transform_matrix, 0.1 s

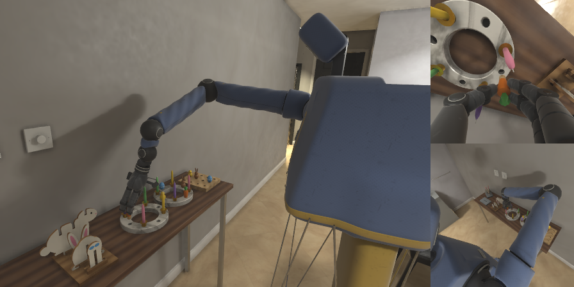R 806 207 105, 29 16 -94, -28 96 8, 17, tips 0 -20 177, 15 19 178, -15 20 178. Base. Camera 138 944 659, 34 -90 -26, -93 -36 3
matrix: -0.916 -0.278 0.288 0.806 -0.241 0.957 0.160 0.207 -0.320 0.077 -0.944 0.105; gripper: 0.017; thumb: 0.000 -0.020 0.177; index: 0.015 0.019 0.178; middle: -0.015 0.020 0.178
base: 0.000 0.000 0.000

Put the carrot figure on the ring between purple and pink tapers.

matrix: -0.915 -0.278 0.293 0.807 -0.239 0.957 0.164 0.207 -0.326 0.080 -0.942 0.094; gripper: 0.003; thumb: 0.000 -0.016 0.175; index: 0.015 0.016 0.177; middle: -0.015 0.016 0.177
base: 0.000 0.000 0.001
